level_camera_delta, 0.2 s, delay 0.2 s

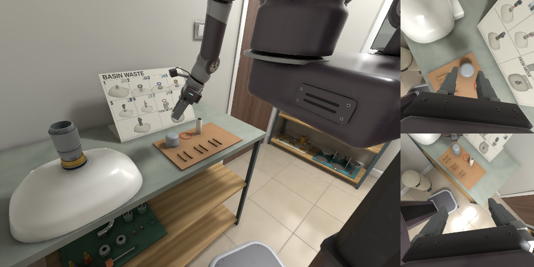R 341 40 688, -42 90 10, -9 -15 98, 94. L -75 296 659, -49 87 -4, -7 0 100, 44. Camera 458, 3 50 86, 100 -6 0

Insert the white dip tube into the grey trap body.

R500500500500500500500 L563525568503536524500
